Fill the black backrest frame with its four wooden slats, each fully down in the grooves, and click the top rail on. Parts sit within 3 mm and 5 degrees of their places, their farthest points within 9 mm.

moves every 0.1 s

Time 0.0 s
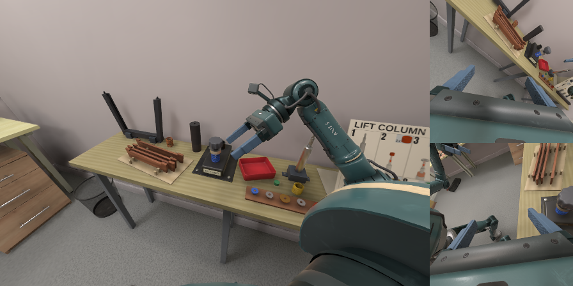C534 R510557326424562480497528596110e598573306 L392561282532561572590457497110e380579188 E472534

R500500500500500500460
R505502499500500500460
R513504497501501499460
R524507495501502498460
R535510493502502498460
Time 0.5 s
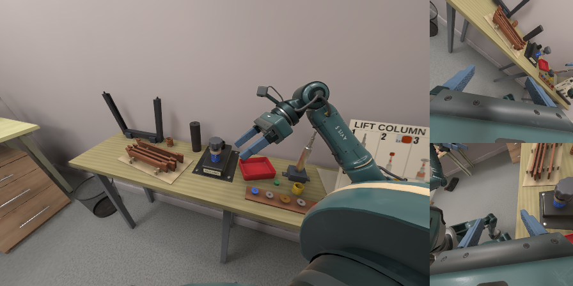C534 R518559325425563482500527596076e601575301 L392561282532561572590457496110e380579188 E472534

R543514490502502498461
R547515489502502497500e512518464
R548515489502502496500e518508460
R549515489502503496500e518503457
R549515489502503497500e516502456
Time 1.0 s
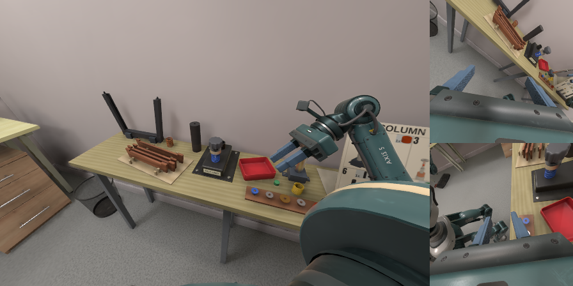C534 R543567319427567489506522597041e608583281 L392561282532561572590457496110e380579188 E472534

R549515489502502497500e515498456
R549515490502502496500e514494457
R550515490502502496500e512491457
R550515489502503497500e511487456
R549515489502503497500e510483457
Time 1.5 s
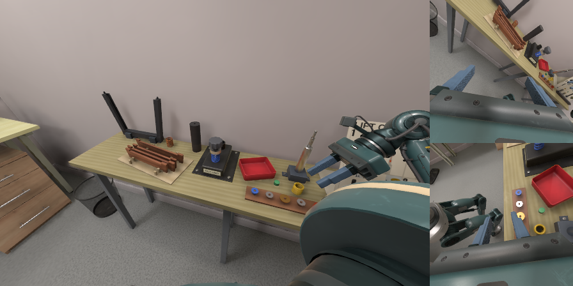C534 R570575314430571496512518598041e615579257 L392561282532561572590457496110e380579188 E472534

R549515490503503496500e508481460
R550515490503502496500e502490470
R549514489502502497500e498498480
R550515489502503497500e498497482
R549516489502503496500e501490482
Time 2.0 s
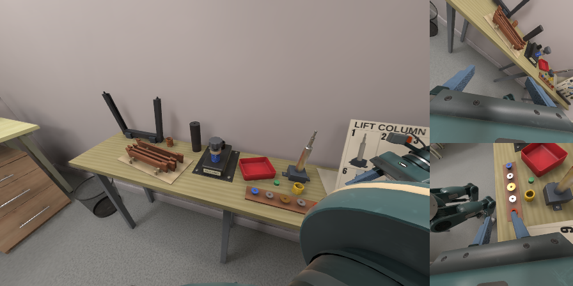C534 R597583308434575503518512598041e616574242 L392561282532561572590457496110e380579188 E472534

R549515490502503496500e503486484
R549515490502503497500e503486488
R549515490502503497500e503487492
R549515489502503497500e503489496
R549515490502503496500e504489500
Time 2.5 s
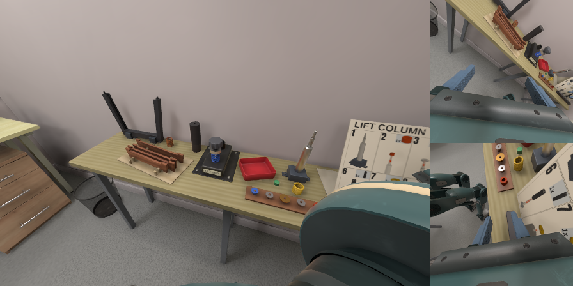C534 R621590303438578509524508597041e617567236 L392561282532561572590457497110e380579188 E472534

R549515490502502496500e505489504
R549515490502502497500
R547515490502503497500
R545514491502503496500
R537512493502502497500
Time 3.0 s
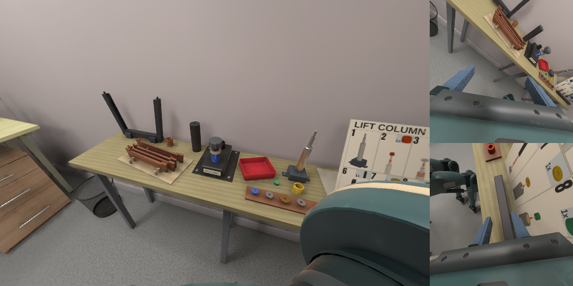C534 R649598296443581516529502596041e621561241 L392561282532561572590457496110e380579188 E472534

R526509495501502498500
R515506498
hold
hold
hold
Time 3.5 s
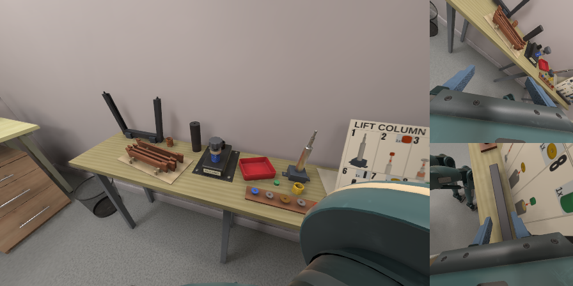C534 R654599296445582517530501595041e622559245 L392561282532561572590457497110e380579188 E472534

R500502500
R501508501501500500500
R501515502e498509504
R500520502
R500521501500500499500
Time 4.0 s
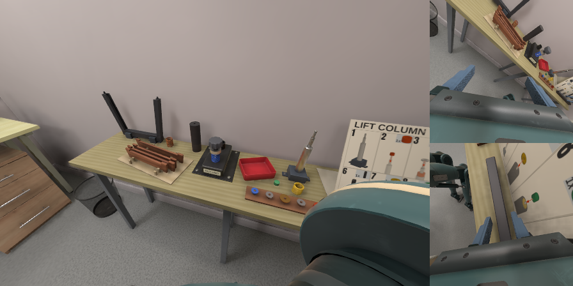C534 R654606296445581517530500595041e621562246 L392561282532561572590457497110e380579188 E472534

R500519500
R500516500
R500509499
hold
R500500500
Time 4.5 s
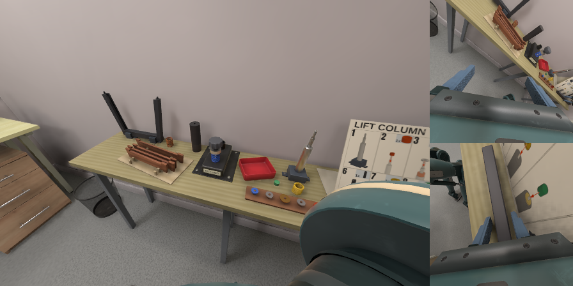C534 R654612296445582518530500595041e621565246 L392561282532561572590457497110e380579188 E472534

R500500500500500500460
hold
R500500500
hold
hold
hold
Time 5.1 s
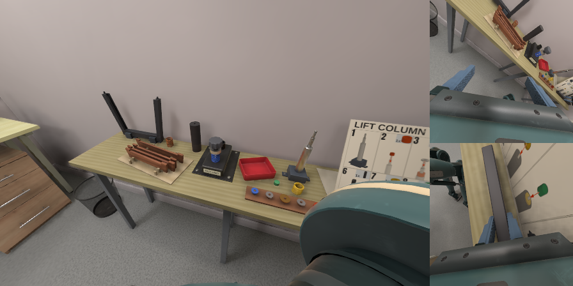C534 R654612296445582518530500595025e621564246 L392561282532561572590457497110e380579188 E472534

R500498500
R500491500
R498482501
R490472503
R480465506
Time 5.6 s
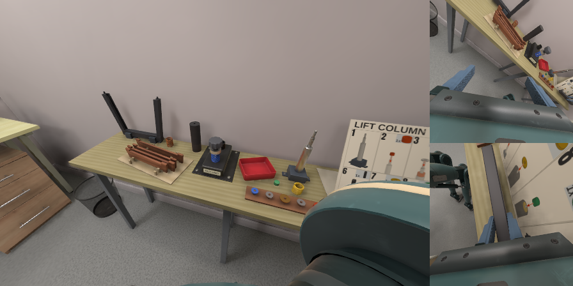C534 R651603297446582518530500595025e621563244 L392561282532561572590457497110e380579188 E472534

R468467509e495505483
R458473512
R454478514
R454478514
R454476515500499502500
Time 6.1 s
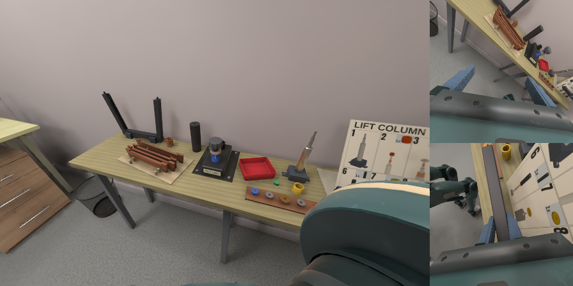C534 R629589304446582517530500595025e618567236 L392561282532561572590457497110e380579188 E472534

R455474515501498503500
R456472516501497504500
R456470517501497505500
R458468518501496506500
R460466517501495507500
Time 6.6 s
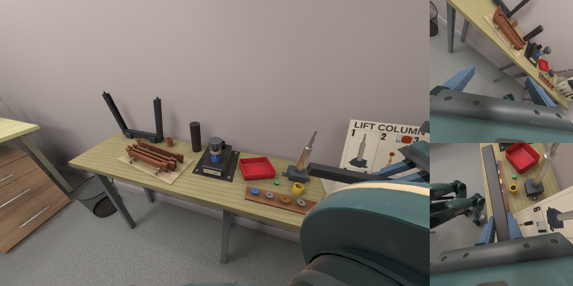C534 R605573312439578515524501597025e619567240 L392561282532561572590457497110e380579188 E472534

R462465517502495508500
R463463517502495508500
R463462517502494509500e505495533
R463463517501494509500e503497537
R465464517501494508500
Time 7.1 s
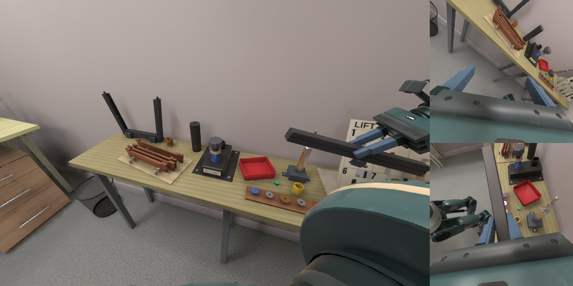C534 R587555320428569510515501599025e622564256 L392561282532561572590457497110e380579188 E472534

R468466515502494507500
R475474511502496506500
R483483508501498504500
R492492504500499502500
hold
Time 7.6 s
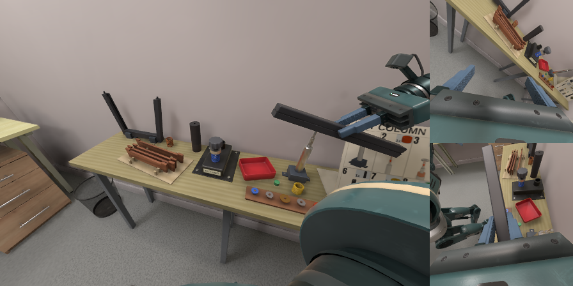C534 R575543326422562506508500600025e622559267 L392561282532561572590457497110e380579188 E472534

hold
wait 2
R500499500 B501501499
B503503497
B505506495
B508509492
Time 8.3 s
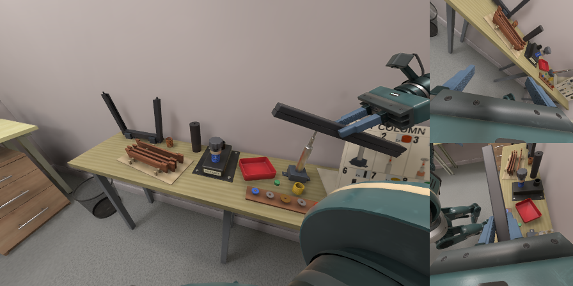C534 R575543326422562506508500600025e622559267 L392561282532561572590457497110e380579188 E472534

B511512489
B514516486
B517519484
B520521481
B522523479
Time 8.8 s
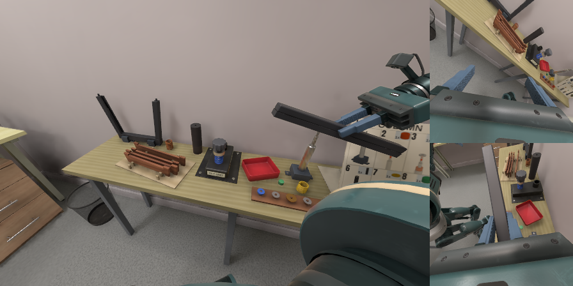C534 R575543326422562506508500600025e621559267 L392561282532561572590457497110e378579190 E472534

B525526476
B527528474
B528530472
B530532471
B532534470
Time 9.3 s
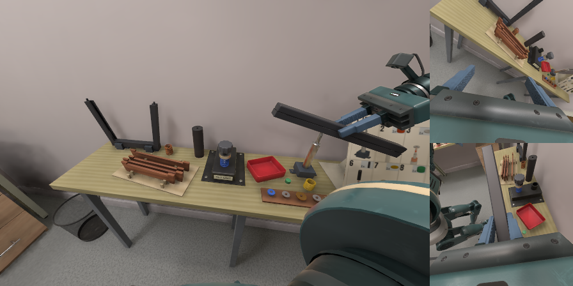C534 R575543326422562506508500600025e622559267 L392561282532561572590457497110e380579188 E472534

B533535468
B534536467
B535537466
B536538466
B537538465
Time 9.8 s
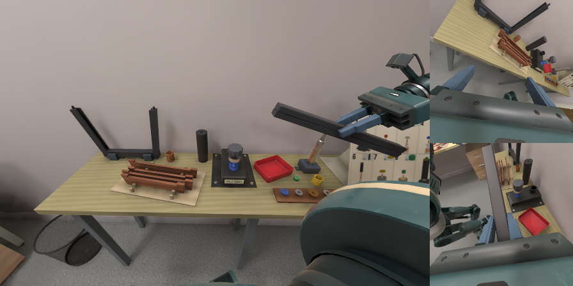C534 R575543326422562506508500600025e622559267 L392561282532561572590457497110e380579188 E472534

B537538465
B536537465
B535537466
B535537466
B535537467
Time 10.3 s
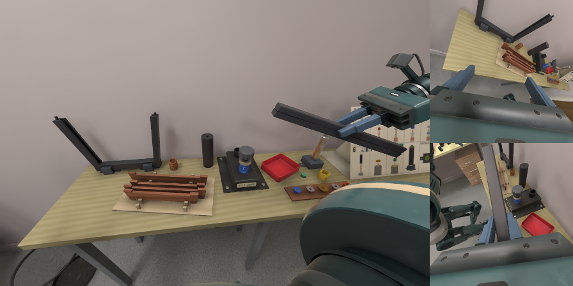C534 R575543326422562506508500600025e622559267 L392561282532561572590457497110e380579188 E472534

B534535468
B532533469
B530532470
B528530473
B527529474
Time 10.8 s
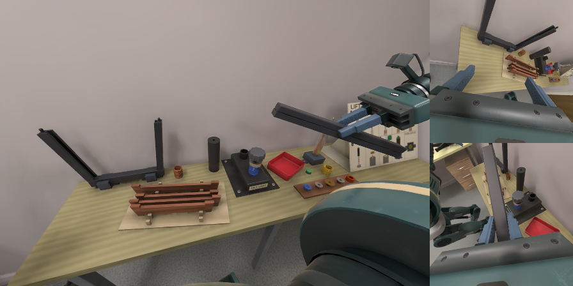C534 R575543326422562506508500600025e622559267 L392561282532561572590457497110e380579188 E472534

B525526476
B522524478
B519521481
B517519483
B515515486
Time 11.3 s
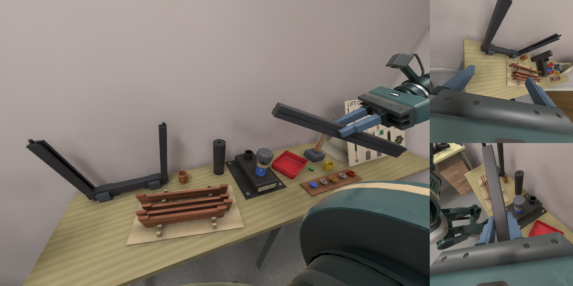C534 R575543326422562506508500600025e622559267 L392561282532561572590457497110e380579188 E472534

B512512489
B508509492
B505507494
B503504497
hold
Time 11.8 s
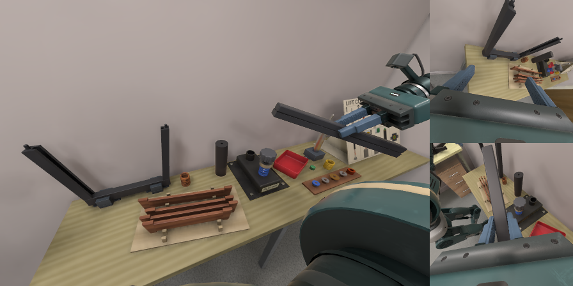C534 R575543326422562506508500600025e622559267 L392561282532561572590457497110e380579188 E472534

hold
hold
R500500500
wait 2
R500499500 L500499500
R500494500e500494500 L500494500e500494500
R500485500e500485500 L500486500e500486500
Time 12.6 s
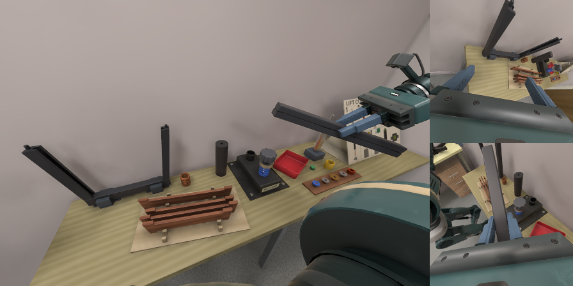C534 R575542326422562506508500600025e622559267 L392561282532561572590457496110e380579188 E472534

R500480500e500480500 L500480500e500480500
R500480500e500479500 L500480500e500479500
R500484500e500483499 L500484500e501483499
R500491500e500491499 L500492500
hold
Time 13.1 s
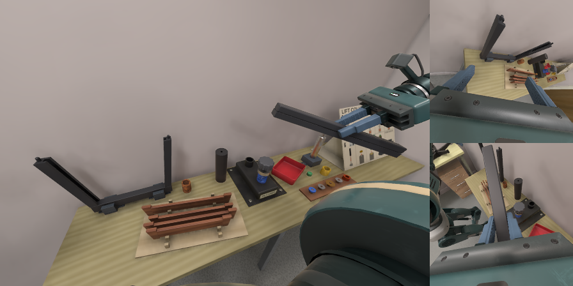C534 R575543326422562506508500600025e622559267 L392561282532561572590457497110e380579188 E472534

hold
hold
hold
E501500
E514504
E541511
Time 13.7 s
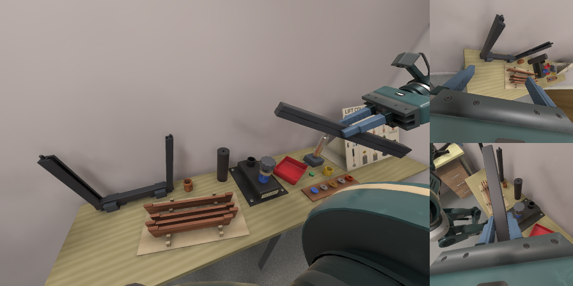C534 R578542324422562509511500599025e623559263 L394561286534561571590457494110e379578192 E474535

E570519
E587523
E582522
E556515
hold
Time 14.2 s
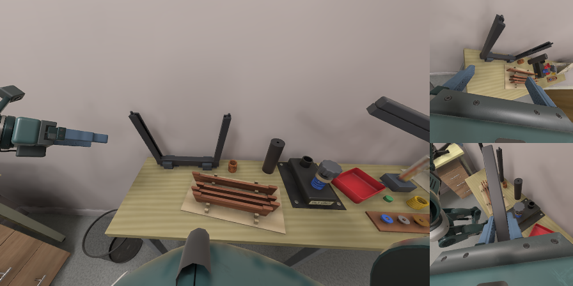C540 R609540289431562537547500588025e629556216 L424558322558561553581457461110e376576240 E495541

hold
hold
hold
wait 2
L507502498501502501460
L515506497503505502460
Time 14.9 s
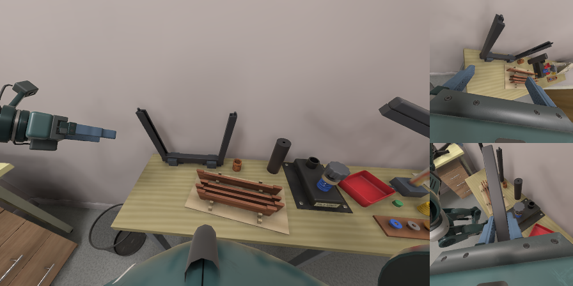C541 R611540286432562538549500587025e629556213 L427559323560561552580458458106e376576243 E497541

L525510495506509503460
L534513493507512504460
L540515492508513505460
L542516491509514505460
L543517490509515505460
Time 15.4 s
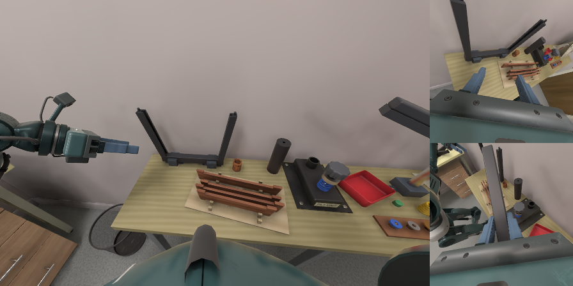C541 R611540286432562538549500587025e629556213 L445566319565560547572471437061e380582245 E497541

L543517490509515505460e515514510
L542517491509515505464e516514512
L543517491509515505500e516513513
L542517490509514505500e517512514
L542517490509514505500e519512515
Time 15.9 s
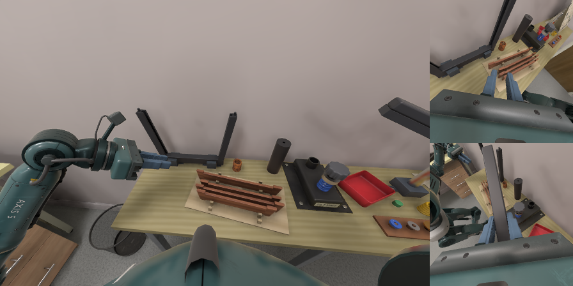C541 R611540286432562538549500587025e629556213 L469575314571559538553490416017e388589251 E497541

L542517490508515505500e520512516
L542517491509515505500
L542518490509515506500
L543517490509515506500
L542517491509514505500
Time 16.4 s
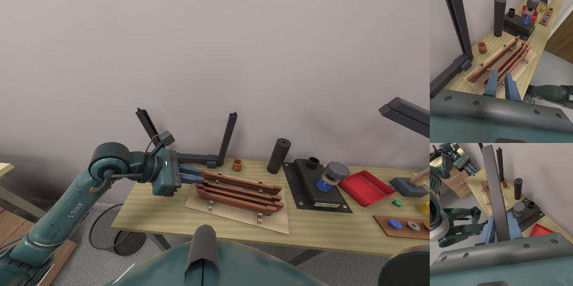C541 R611540286432562538549500587025e629556213 L492584309574561527527510404016e400595260 E497541

L541517491508514505500
L541517490508515505500
L542518490509515505500
L541518490509515505500
L541517490509514505500
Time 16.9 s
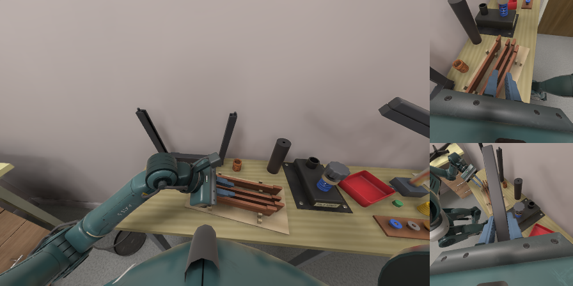C541 R611540286432562538549500587025e629556213 L515594304574565517499527404016e415598269 E497541

L539516491508513505500e530503512
L535515492508512505500e528501510
L527512494506510503500e521500508
L518508496504507502500
L508503498
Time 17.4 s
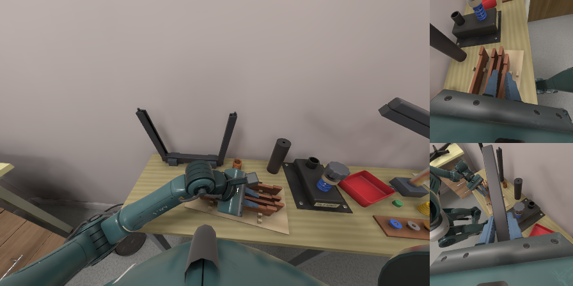C541 R611540286432562538549500587025e629556213 L532601300572568511477538410016e428598274 E497541

L502501499
hold
hold
L500500500
L500502500
L500504500500501500500
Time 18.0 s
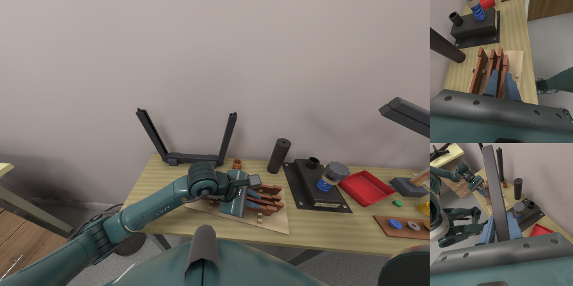C541 R611540286432562538549500587025e629556213 L532602300572569510477538411016e428598274 E497541

L500506499
L500506499
L500506500
L500506500500500499500
L500506500
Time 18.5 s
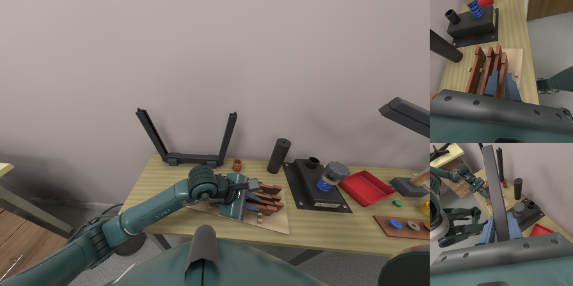C541 R611540286432562538549500587025e629556213 L532605299573568510476538411016e428599273 E497541

L500506500
L501505500
L501505500
L500504500
L499503498
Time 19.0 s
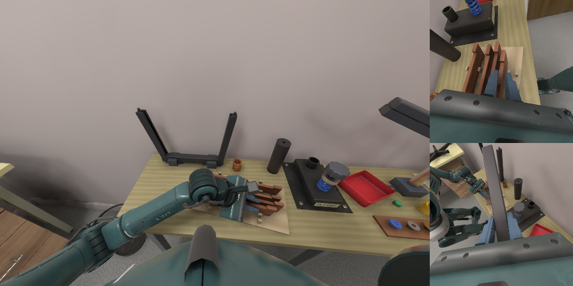C541 R611540286432562538549500587025e629556213 L532608299573568510476538411016e427600272 E497541

L499502497
L500502497494500501500
L500502499488500503497
R500500500 L500501501485500504500
L500501502484499504500
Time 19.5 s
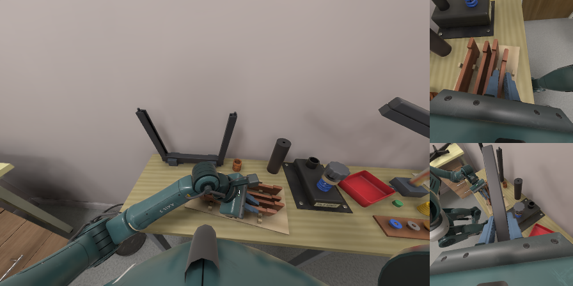C541 R611540286432562538549500587025e629556213 L532609299570572498475521405013e429599274 E497541

L501501502484500504500
L501502502486500504500
L500503502489500503500
L500505501
L500506501
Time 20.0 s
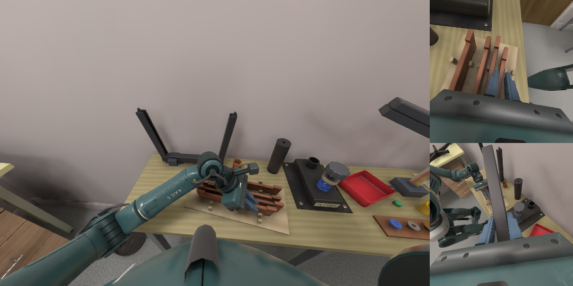C541 R611540286432562538549500587025e629556213 L532610300566573484475501403013e433597277 E497541

L500504500500500500500
L500502500
hold
hold
L500500500500500500487
hold
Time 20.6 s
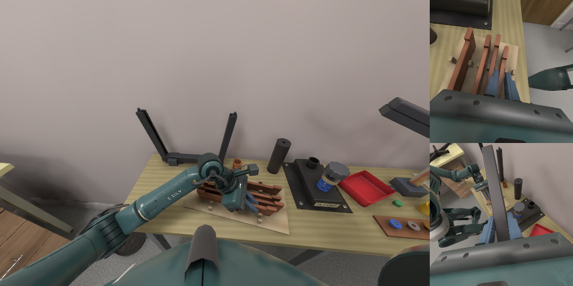C541 R611540286432562538549500587025e629556213 L533612300566573484475501403013e433597277 E497541

hold
hold
hold
L500494500
L500486500
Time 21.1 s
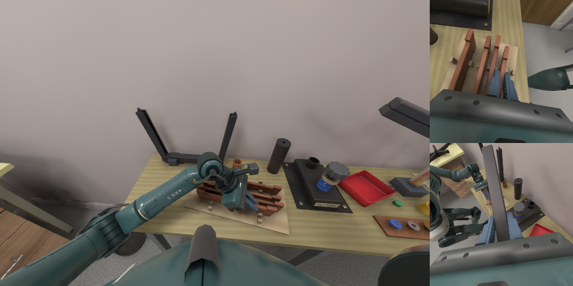C541 R611540286432562538549500587025e629556213 L533610300566573484475501403009e433597277 E497541

L500473500e506493508
L500462500e508489513
L497456504e507484518
L492454509500499500500e504481519
L483462518500498500500e497482516
